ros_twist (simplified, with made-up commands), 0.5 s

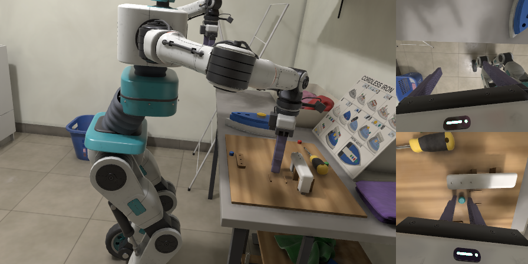R 419 -325 32, 0 0 -100, -38 -93 0, 34. L 299 356 212, 0 0 -100, 0 -100 0, 128. Base. Camera 30 -1151 451, 16 92 -36, 99 -13 10

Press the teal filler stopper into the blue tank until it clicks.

right_twist: {linear: {x: 0.000, y: 0.000, z: 0.000}, angular: {x: 0.00, y: 0.00, z: 0.00}}
right_gripper: {position: 0.000}
left_twist: {linear: {x: 0.000, y: 0.000, z: 0.000}, angular: {x: 0.00, y: 0.00, z: 0.00}}
left_gripper: {position: 0.128}
cmd_vel: {linear: {x: 0.000, y: 0.000}, angular: {z: 0.000}}
